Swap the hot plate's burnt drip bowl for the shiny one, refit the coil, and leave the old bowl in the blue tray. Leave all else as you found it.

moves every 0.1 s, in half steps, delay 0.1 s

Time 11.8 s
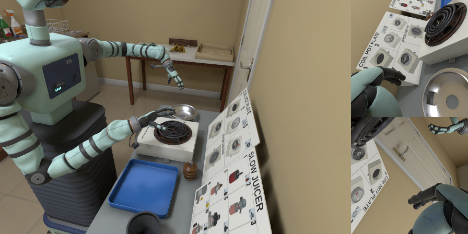C533 R498604402595492469528475593079t513493604i518584606m503586606e387635363 L504616508522598502445511583081t513522597i518400598m503400599e419578561

R511520525540488545500 L501504496514534482500
R510520527539488547500 L503502496512532480500
R508520529537488550500e547478486 L503502494512530480500
R506520531535490550500e555470475 L501500494508522485500
R504520532533490550500e554470481 L499498496505514491500
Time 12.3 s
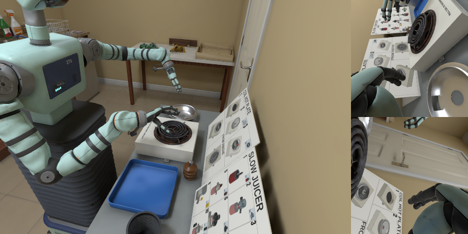C533 R502614412587548488537455582079t513493604i518584606m503586606e401629358 L506617507541591503476507597081t513522597i518400598m503400599e419585559

R504520532533490552500
R502518532531490552500 L498496498502502498500
R499516534527490555500e552466495 L498496500
R497516535525490555500e557456486
R496516533523490553500
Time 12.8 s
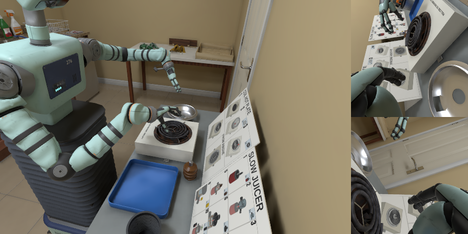C533 R501621423552585513553456572079t513493604i518584606m503586606e414621357 L506617507543590503480506598081t513522597i518400598m503400599e419586559

R496514529521490552500
R495508523515492538500
R494502515509496523500
R495500507504498512500
hold
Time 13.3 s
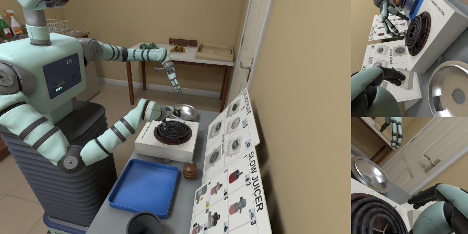C533 R500624429523594525562466571079t513493604i518584606m503586606e422615359 L506617507543590503480506598081t513522597i518400598m503400599e419586559

hold
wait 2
R497496496 L498494498
R496494497 L496492497
hold
hold
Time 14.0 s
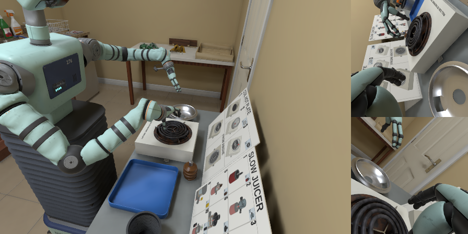C533 R500624428523594525562466571079t513493604i518584606m503586606e422615359 L506617507543590503479506598081t513522597i518400598m503400599e419585559

hold
R505502507498500502500
R512510517495500507500e525476509
R522518529489498511500e546454512
R531524536486498514500e557440523
R529526533485500510500e548444526
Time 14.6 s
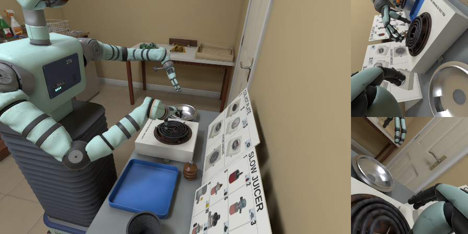C533 R504628433516597520563475573079t513493604i518584606m503586606e430606362 L506617507543590503479506598081t513522597i518400598m503400599e419585559

R519524522489500508500e531460522
R507522509e514482514
R500522502
R498518498
R496512499
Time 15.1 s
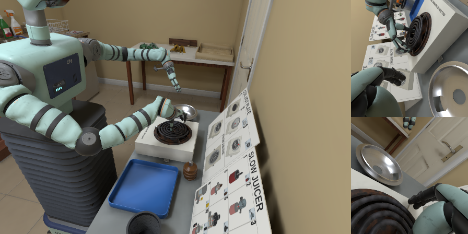C533 R508636437511598514564482575079t513493604i518584606m503586606e434602365 L506617507543590503479506598081t513522597i518400598m503400599e419585559

R498504498
hold
hold
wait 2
Rt500503500m500498500
Rt500505500i500498500m500496500
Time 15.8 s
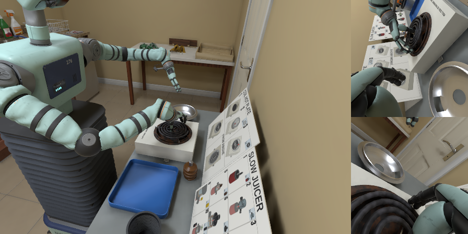C533 R508637437511598514564482575079t513494605i518584606m503585605e434602366 L506617507543590503480506598081t513522597i518400598m503400599e419585559

Rt500505500i500498500m500496500
Rt500504500i500499499m500496500
Rt500505500i500502499m500495500
Rt500499500i500503498
Rt500499500i500508498m500495500
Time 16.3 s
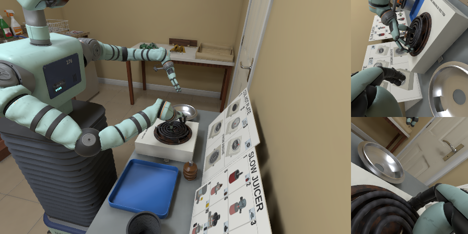C533 R508637437511598514564482575068t513499604i517579607m503578605e434602366 L506617507543590503480506598081t513522597i518400598m503400599e419585559

Rm500495500
Rm500495500
Rm500499500
Rt500507501i500497501m500499500
Rt500515501i500492502m500496499
Rt500520500i500488502m500494499
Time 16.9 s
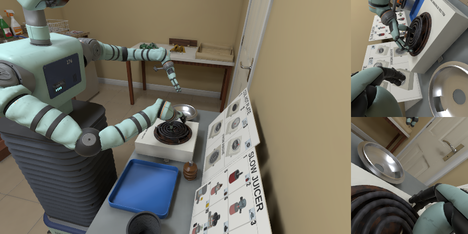C533 R508637437511598514564482575069t513499605i518585606m504575606e434602366 L506617507543590503479506598081t513522597i518400598m503400599e419585559

Rt500518500i500491502m500493499
Rt500517500i500494501m500491499
Rm500490499
hold
hold
R492494501t500517500
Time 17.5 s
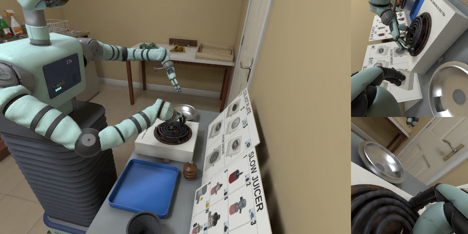C533 R507637437511598514564483575062t513502605i518576608m504575605e434602366 L506617507543590503480506598081t513522597i518400598m503400599e419585559

R486494504
R480494505
R471494506
R468494504
R470492504
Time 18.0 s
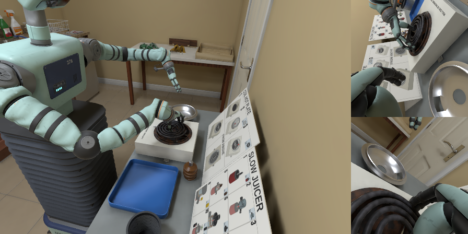C533 R504637438511598514564482575061t513503605i518577607m503576605e432604364 L506617507543590503479506598081t513522597i518400598m503400599e419585559

R476494503
R482496502i499493500
Ri499490501m500496500
Rm501500500
hold
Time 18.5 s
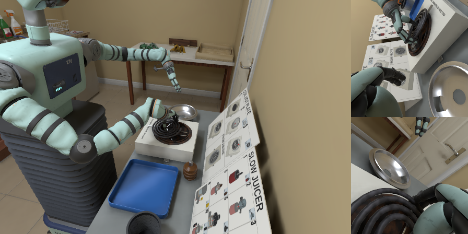C533 R499637439511598514564482575056t512505605i517578607m503569605e430606362 L506617507543590503479506598081t513522597i518400598m503400599e419585559

hold
hold
R496486499
R496472499
R498452498
R497436496
